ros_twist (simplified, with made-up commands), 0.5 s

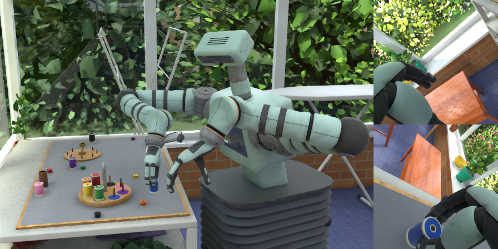R 423 10 86, 0 0 -100, 65 76 0, 23, tips 12 20 104, 20 55 105, 6 55 105. L 452 360 212, 0 0 -100, -100 0 0, 81, tips 13 10 103, 18 -89 104, 3 -90 105. Base. Camera 871 1299 634, -39 -89 -25, -92 40 0

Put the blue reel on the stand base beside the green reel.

right_twist: {linear: {x: 0.184, y: -0.085, z: 0.057}, angular: {x: 0.01, y: 0.01, z: 0.00}}
right_gripper: {position: 0.007}
right_thumb: {thumb_x: 0.002, thumb_y: 0.009, thumb_z: -0.002}
right_index: {index_x: 0.000, index_y: -0.005, index_z: -0.001}
right_middle: {middle_x: 0.000, middle_y: -0.004, middle_z: -0.002}
left_twist: {linear: {x: 0.000, y: 0.000, z: 0.000}, angular: {x: 0.00, y: 0.00, z: 0.00}}
left_gripper: {position: 0.081}
left_thumb: {thumb_x: 0.000, thumb_y: 0.000, thumb_z: 0.000}
left_index: {index_x: 0.000, index_y: 0.000, index_z: 0.000}
left_middle: {middle_x: 0.000, middle_y: 0.000, middle_z: 0.000}
cmd_vel: {linear: {x: 0.000, y: 0.000}, angular: {z: 0.000}}
